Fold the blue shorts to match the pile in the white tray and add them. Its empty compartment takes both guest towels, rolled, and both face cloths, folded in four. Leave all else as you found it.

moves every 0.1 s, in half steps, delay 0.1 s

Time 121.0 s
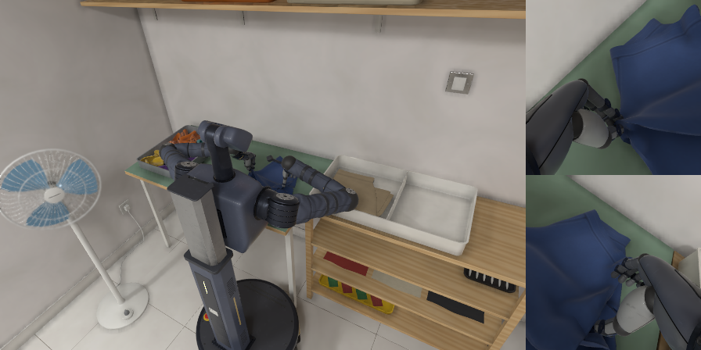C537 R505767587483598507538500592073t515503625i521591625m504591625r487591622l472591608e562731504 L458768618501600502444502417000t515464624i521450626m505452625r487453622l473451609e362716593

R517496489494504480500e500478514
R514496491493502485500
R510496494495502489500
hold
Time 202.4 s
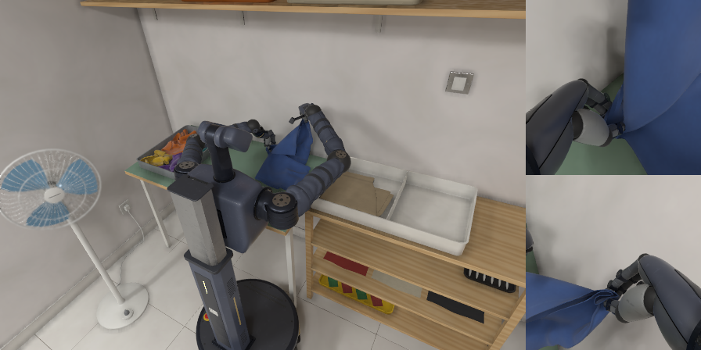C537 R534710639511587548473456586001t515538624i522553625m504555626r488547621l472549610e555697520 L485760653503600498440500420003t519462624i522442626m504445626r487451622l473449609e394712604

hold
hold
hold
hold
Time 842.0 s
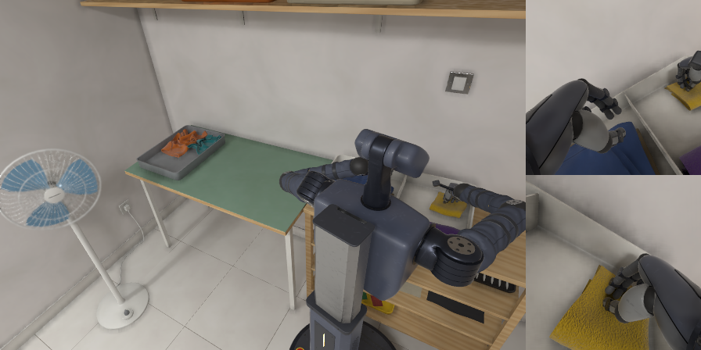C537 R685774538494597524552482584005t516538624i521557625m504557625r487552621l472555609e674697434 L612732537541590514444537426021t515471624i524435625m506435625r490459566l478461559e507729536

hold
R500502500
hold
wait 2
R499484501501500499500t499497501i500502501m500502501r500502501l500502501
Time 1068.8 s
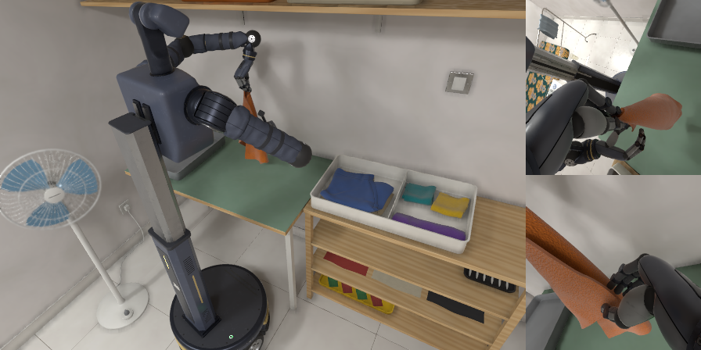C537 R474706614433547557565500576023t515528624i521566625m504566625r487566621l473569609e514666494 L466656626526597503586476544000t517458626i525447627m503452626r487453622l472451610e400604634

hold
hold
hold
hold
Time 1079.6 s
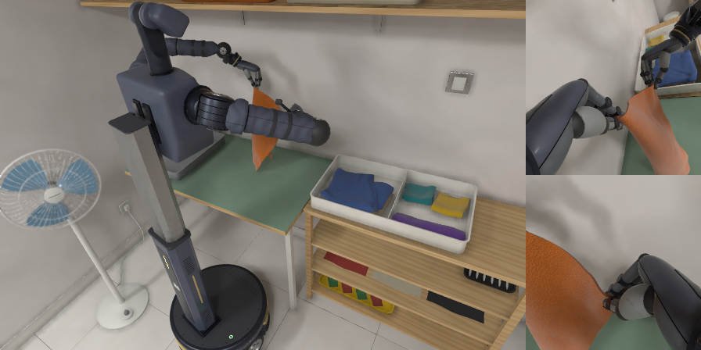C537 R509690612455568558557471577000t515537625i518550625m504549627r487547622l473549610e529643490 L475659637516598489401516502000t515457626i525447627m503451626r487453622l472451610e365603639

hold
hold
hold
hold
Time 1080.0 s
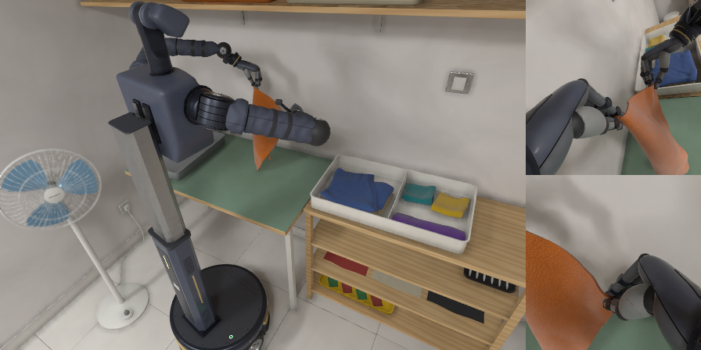C537 R509690612455568558557471577000t515537625i518550625m504549627r487547622l473549610e529643490 L475659637516598489401516502000t515457626i525447627m503451626r487453622l472451610e365603639

hold
hold
hold
hold
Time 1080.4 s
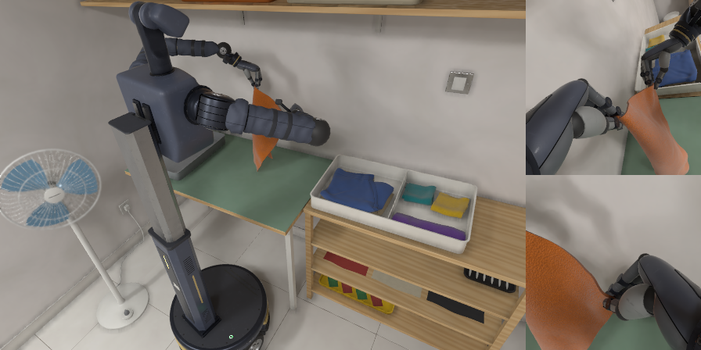C537 R509690612455568558557471577000t515537625i518550625m504549627r487547622l473549610e529643490 L475659637516598489401516502000t515457626i525447627m503451626r487453622l472451610e365603639

hold
hold
hold
hold
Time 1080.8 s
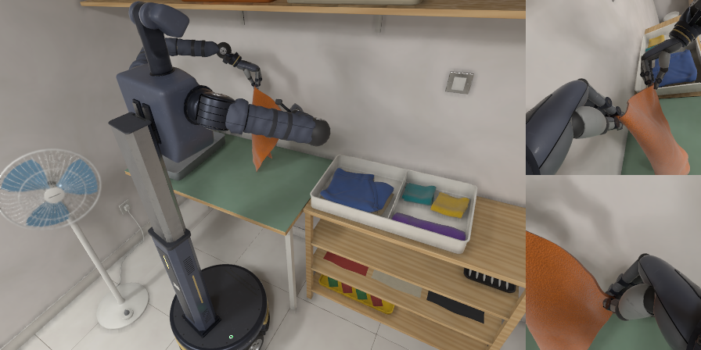C537 R509690612455568558557471577000t515537625i518550625m504549627r487547622l473549610e529643490 L475659637516598489401516502000t515457626i525447627m503451626r487453622l472451610e365603639

hold
hold
hold
hold
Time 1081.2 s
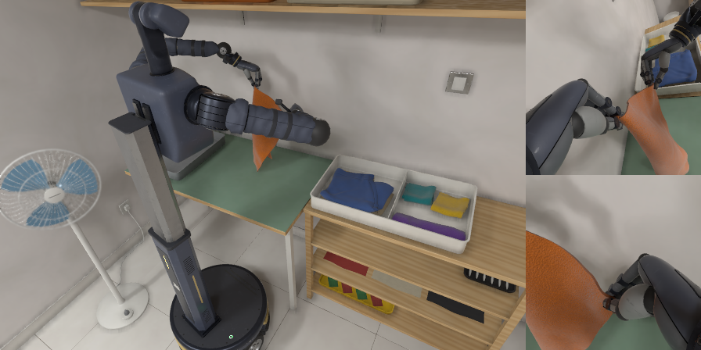C537 R509690612455568558557471577000t515537625i518550625m504549627r487547622l473549610e529643490 L475659637516598489401516502000t515457626i525447627m503451626r487453622l472451610e365603639

hold
hold
hold
hold
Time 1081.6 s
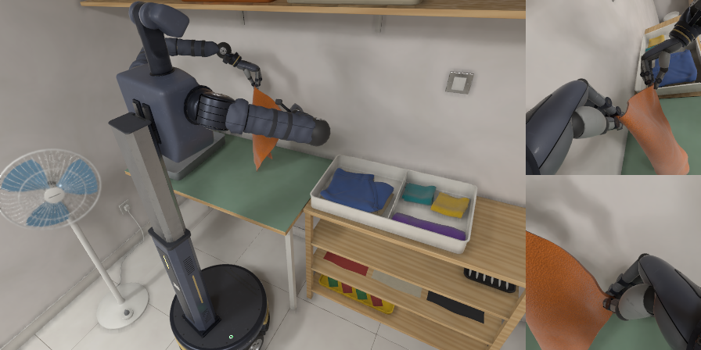C537 R509690612455568558557471577000t515537625i518550625m504549627r487547622l473549610e529643490 L475659637516598489401516502000t515457626i525447627m503451626r487453622l472451610e365603639

hold
hold
hold
hold
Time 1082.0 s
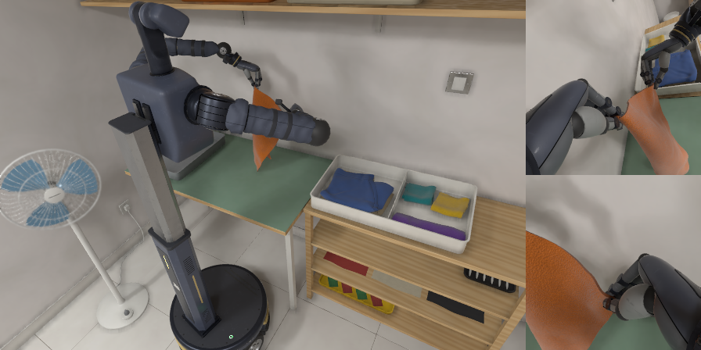C537 R509690612455568558557471577000t515537625i518550625m504549627r487547622l473549610e529643490 L475659637516598489401516502000t515457626i525447627m503451626r487453622l472451610e365603639

hold
hold
hold
hold
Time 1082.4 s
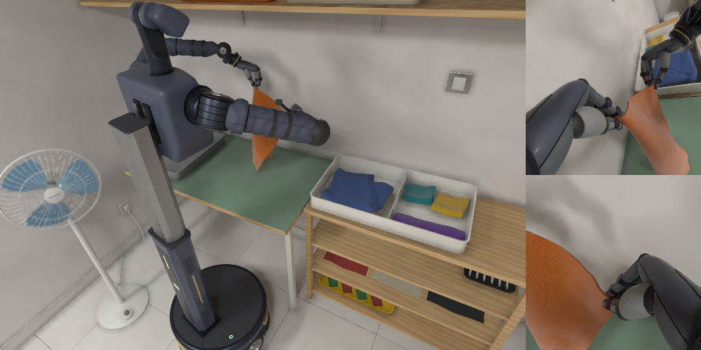C537 R509690612455568558557471577000t515537625i518550625m504549627r487547622l473549610e529643490 L475659637516598489401516502000t515457626i525447627m503451626r487453622l472451610e365603639

hold
hold
hold
hold
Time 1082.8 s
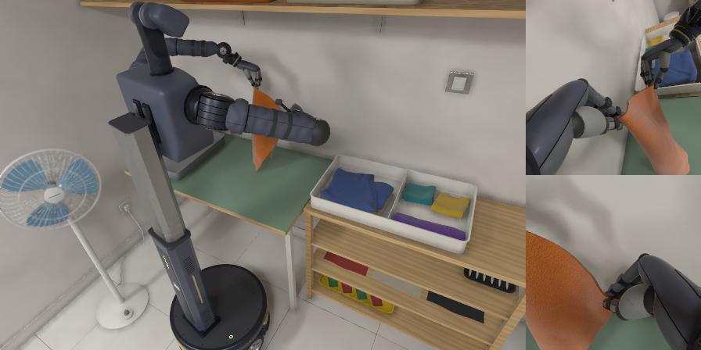C537 R509690612455568558557471577000t515537625i518550625m504549627r487547622l473549610e529643490 L475659637516598489401516502000t515457626i525447627m503451626r487453622l472451610e365603639

hold
hold
hold
hold
R503498500500502497500e503494503 L499500501501492499500
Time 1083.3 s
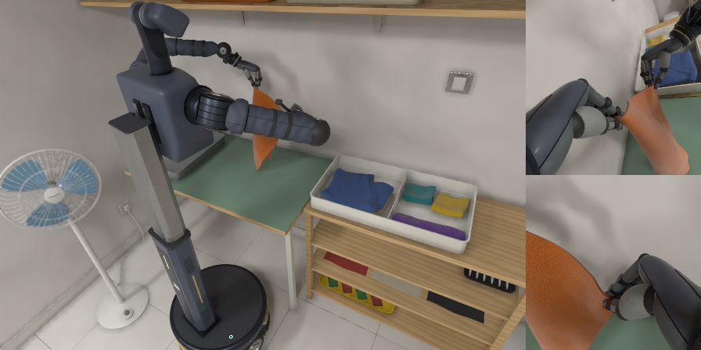C537 R509690612455568558557471577000t515537625i518550625m504549627r487547622l473549610e529643490 L475659637516598489401516502000t515457626i525447627m503451626r487453622l472451610e365603639

R508496500500502494500 L500500503500486497500e497482497
R511494500498502491500 L500500503499480496500
R516492499496502490500 L503502503500476494500
R516490499498502489500 L503504503502474493500
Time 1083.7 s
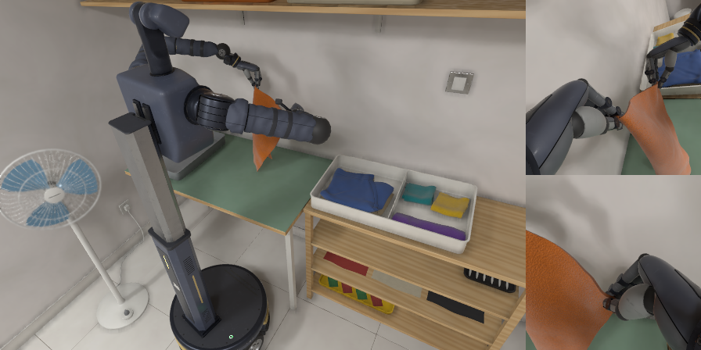C537 R511690613459570558557470577000t515537625i518550625m504549627r487547622l473549610e530641490 L475659638518598491402518492000t515457626i525447627m503451626r487453622l472451610e364599639

R517488501498504489500 L503506503500474492500
R514486501498504489500 L503506500499474493500
R514484501498502489500 L501506501499474493500
R514484501496502490500 L503508503499474493500
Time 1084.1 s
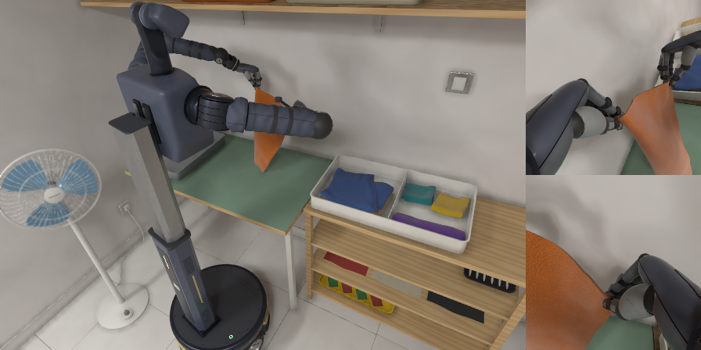C537 R514687613466574558556466576000t515537625i518550625m504549627r487547622l473549610e531637491 L476660639525597495406523474000t515457626i525447626m503451626r487453622l472451610e364596638

R514480501498502489500 L504508504500474492500
R513480499498502489500 L503508503500474492500
R514480498498502489500 L503508503502474493500
R514480498496504490500 L504508502500474494500
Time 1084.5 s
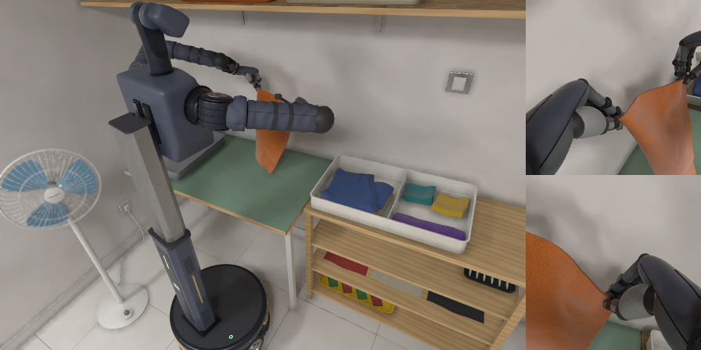C537 R518683613474578557554463576000t515537625i518550625m504549627r487547622l473549610e533630492 L477662640532595501416529455000t515457626i525447626m503451626r487453622l472451610e363605639

R513478499496504490500 L503510500499474493500e513520502
R511478500496502487500 L503510500502474490500
R513476499496502484500 L503510500505476490500
R511472498495502483500e504458507 L503512500505476490500
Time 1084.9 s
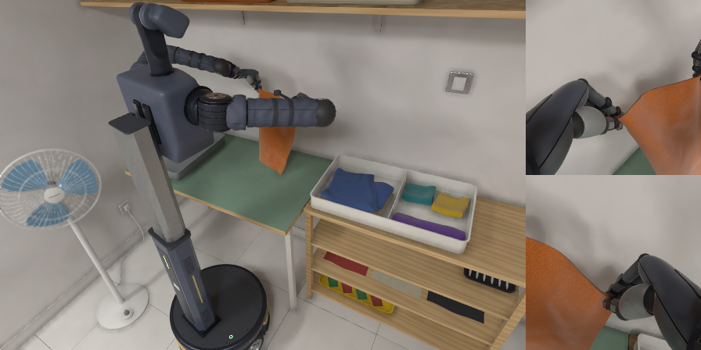C537 R521680612481581555552461576000t515537625i518550625m504549627r487547622l473549610e533626492 L478664640536593507426533441000t515457626i525447626m503451627r487453622l472451610e365609640

R511468498494502481500 L503514500505476490500
R510466499494502481500 L504516499505476490500
R509468498492502483500 L504516499505476490500
R506472497493502487500 L503514497503482492500
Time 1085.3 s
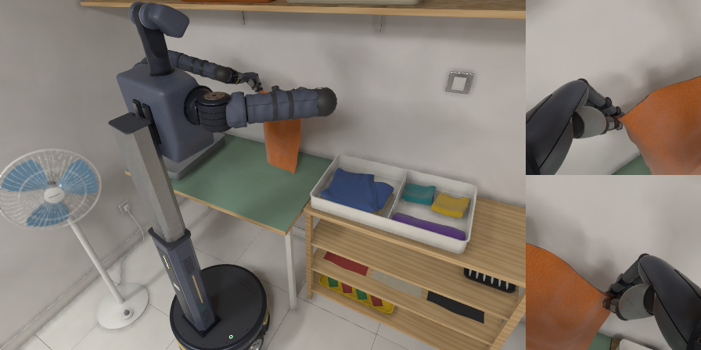C537 R524672612495586551548457577000t515537625i518550625m504549627r487547622l473549610e534615494 L479667641541589518442541429000t515457626i525447626m503451627r487453622l472451610e370617640

R504480499496500490500 L501510499503488494500
R501490499 L500504500503492497500
hold
L500500500500500500500
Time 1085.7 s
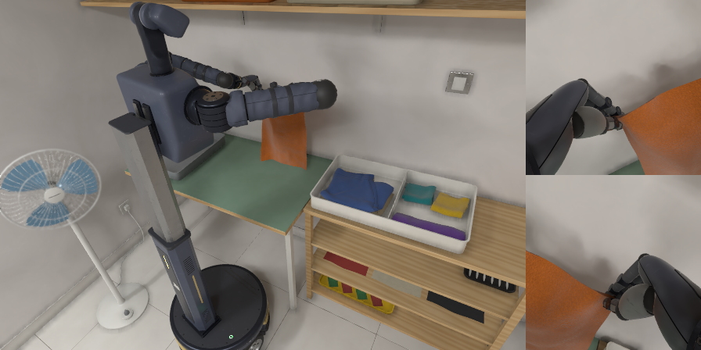C537 R525669611500587549545456578000t515537625i518550625m504549627r487547622l473549610e534612495 L479669641542588523450544426000t515457626i525447626m503451627r487453622l472451610e372619640

hold
hold
hold
hold
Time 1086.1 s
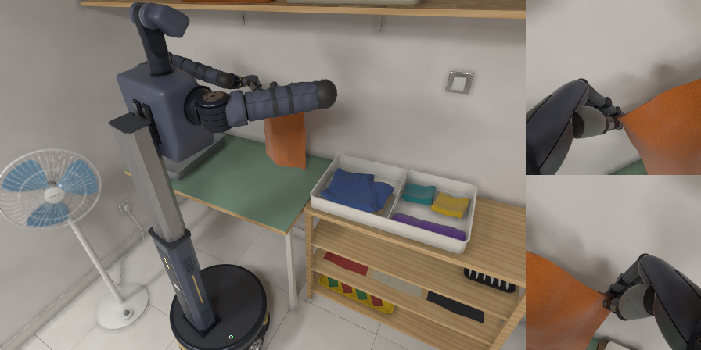C537 R525669611500587549545456578000t515537625i518550625m504549627r487547622l473549610e534612495 L479669641542588523450544426000t515457626i525447626m503451627r487453622l472451610e372619640

hold
hold
hold
hold
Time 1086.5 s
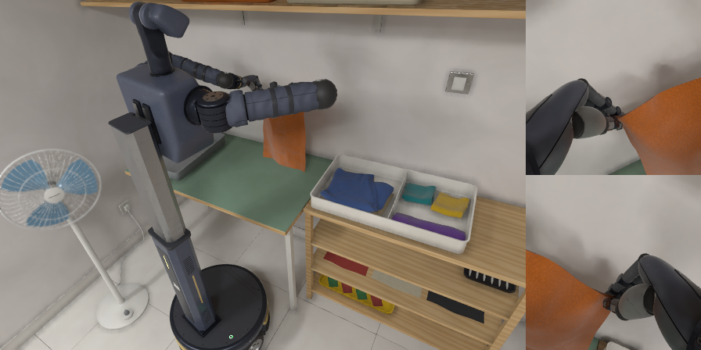C537 R525669611500587549545456578000t515537625i518550625m504549627r487547622l473549610e534612495 L479669641542588523450544426000t515457626i525447626m503451627r487453622l472451610e372619640

hold
hold
hold
hold
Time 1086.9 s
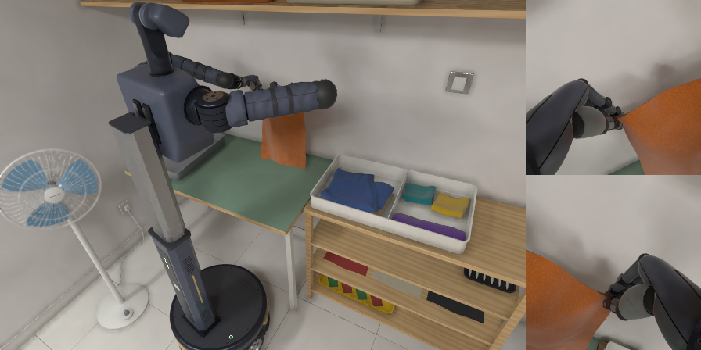C537 R525669611500587549545456578000t515537625i518550625m504549627r487547622l473549610e534612495 L479669641542588523450544426000t515457626i525447626m503451627r487453622l472451610e372619640

hold
hold
hold
hold
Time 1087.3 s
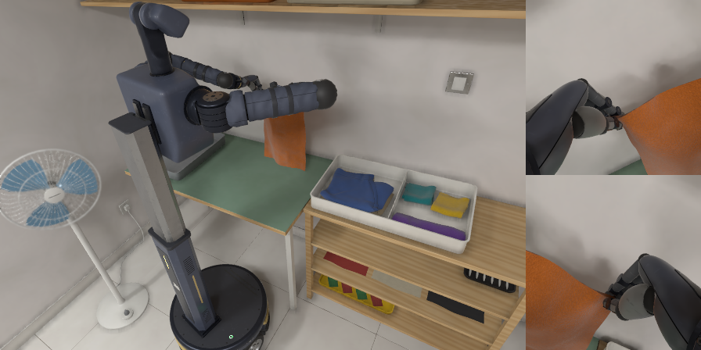C537 R525669611500587549545456578000t515537625i518550625m504549627r487547622l473549610e534612495 L479669641542588523450544426000t515457626i525447626m503451627r487453622l472451610e372619640

hold
hold
hold
hold
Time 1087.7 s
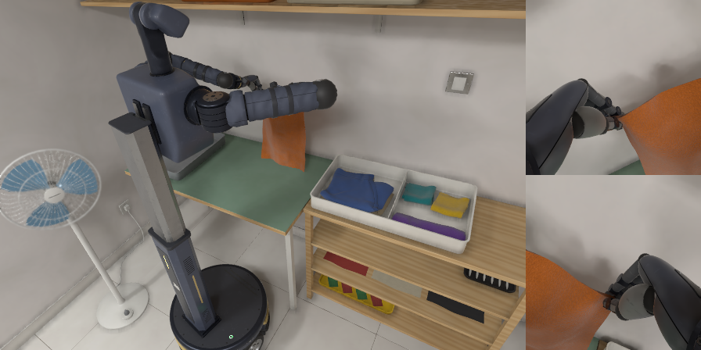C537 R525669611500587549545456578000t515537625i518550625m504549627r487547622l473549610e534612495 L479669641542588523450544426000t515457626i525447626m503451627r487453622l472451610e372619640

hold
hold
hold
hold
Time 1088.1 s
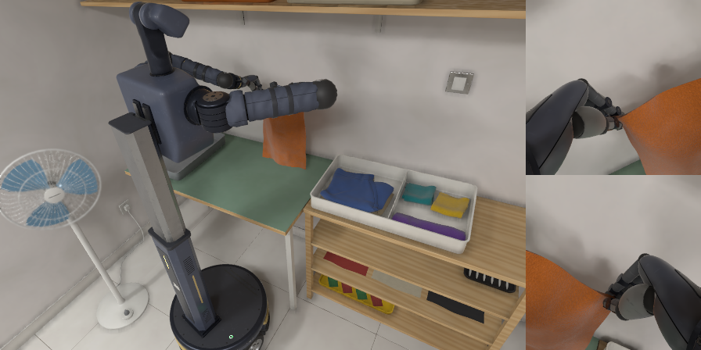C537 R525669611500587549545456578000t515537625i518550625m504549627r487547622l473549610e534612495 L479669641542588523450544426000t515457626i525447626m503451627r487453622l472451610e372619640

hold
hold
hold
hold
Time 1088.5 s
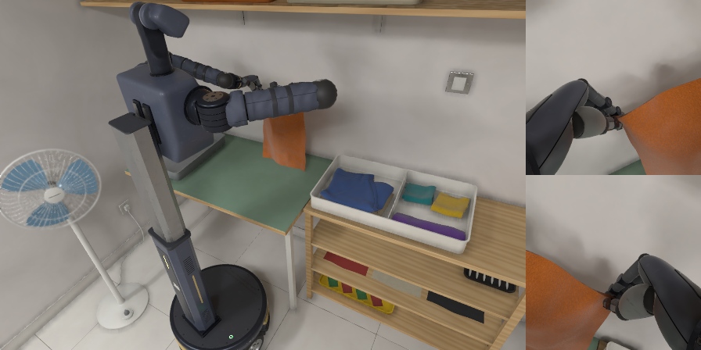C537 R525669611500587549545456578000t515537625i518550625m504549627r487547622l473549610e534612495 L479669641542588523450544426000t515457626i525447626m503451627r487453622l472451610e372619640

hold
hold
hold
hold
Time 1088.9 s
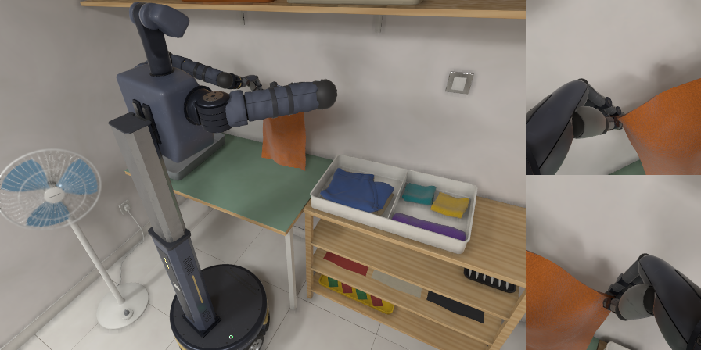C537 R525669611500587549545456578000t515537625i518550625m504549627r487547622l473549610e534612495 L479669641542588523450544426000t515457626i525447626m503451627r487453622l472451610e372619640

hold
hold
hold
hold
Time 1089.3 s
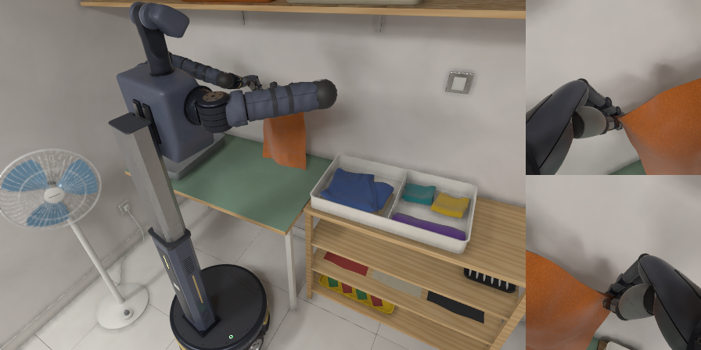C537 R525669611500587549545456578000t515537625i518550625m504549627r487547622l473549610e534612495 L479669641542588523450544426000t515457626i525447626m503451627r487453622l472451610e372619640

hold
hold
hold
hold
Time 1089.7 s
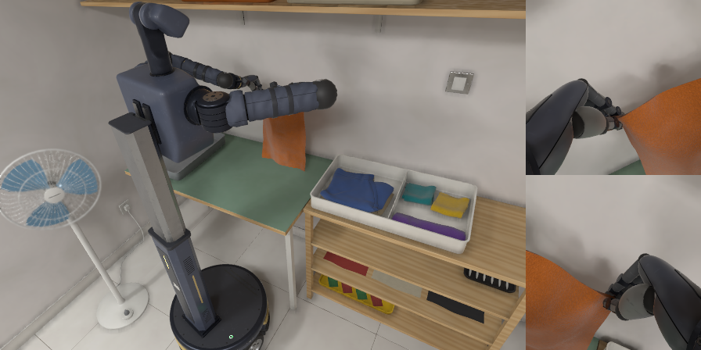C537 R525669611500587549545456578000t515537625i518550625m504549627r487547622l473549610e534612495 L479669641542588523450544426000t515457626i525447626m503451627r487453622l472451610e372619640

hold
hold
hold
hold
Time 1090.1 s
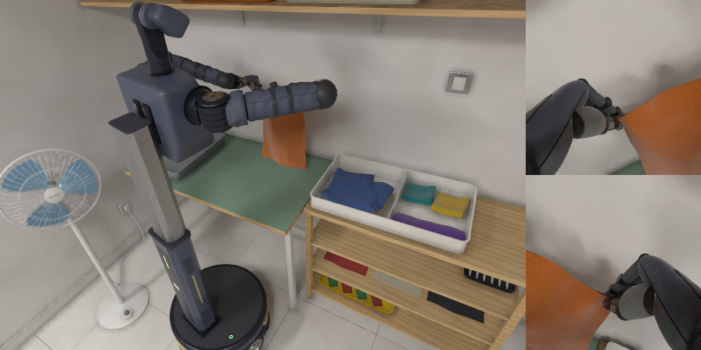C537 R525669611500587549545456578000t515537625i518550625m504549627r487547622l473549610e534612495 L479669641542588523450544426000t515457626i525447626m503451627r487453622l472451610e372619640

hold
Le494512500
Le490542495
Le485560492
